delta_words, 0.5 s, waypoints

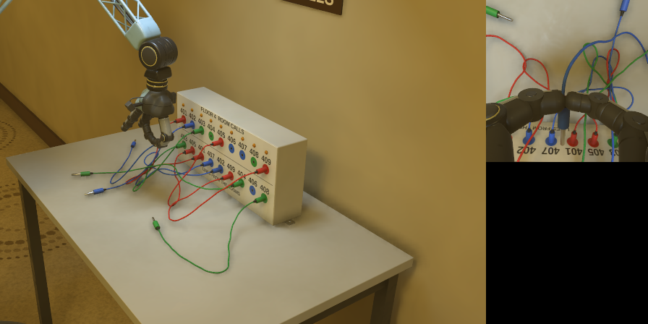R -241 706 1588, -7 100 2, -65 -7 76, 0, tips 0 -14 157, 30 122 160, 0 7 160, -30 122 159. Base. Camera 888, 1 43 90, 100 -3 0

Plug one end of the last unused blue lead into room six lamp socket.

R right 100 down 12 near 56 tipnear 2 cw 4 tipleft 2t500503498i500502498m500494497r500500500
